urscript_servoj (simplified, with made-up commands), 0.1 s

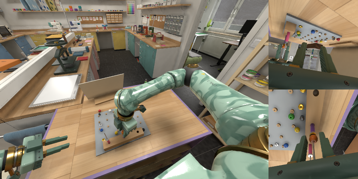R joints 89 34 -98 125 106 -88 13, 341 -72 107, -4 18 -98, -97 -24 0, 28. L joints 93 71 -118 119 -52 25 100, 406 182 111, 21 -79 -57, 97 25 0, 30. Torso joints 356. Base. Head -25 41. Camera 136 -36 552, 69 -32 -65, -43 -90 0
right: servoj([1.5553, 0.6016, -1.7083, 2.1846, 1.8533, -1.5272, 0.2226])
right: rq_move(190)
left: servoj([1.6211, 1.2423, -2.0607, 2.0696, -0.9035, 0.4400, 1.7394])
left: rq_move(184)
set_torso([0.356])
set_base([0.000, 0.000, 0.0000])
set_head([-0.4396, 0.7084])

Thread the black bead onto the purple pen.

right: servoj([1.5575, 0.6046, -1.7076, 2.1871, 1.8563, -1.5284, 0.2216])
set_base([0.000, 0.000, -0.0001])
